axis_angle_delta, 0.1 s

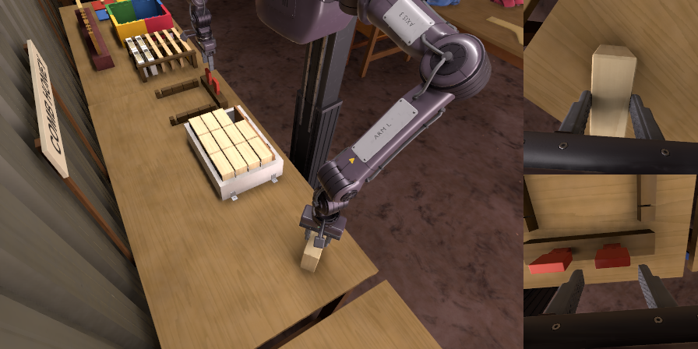R 150 -465 141, 0 0 -100, -11 -99 0, 64. L 318 472 113, 0 0 -100, 53 -85 0, 45. Base. Camera 683 703 908, -37 -51 -78, -82 58 1

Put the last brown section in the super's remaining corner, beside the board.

right position: 0.0 0.0 0.0
left position: 0.2 0.0 2.0; gripper: 3.5
base: 0.0 0.0 0.0
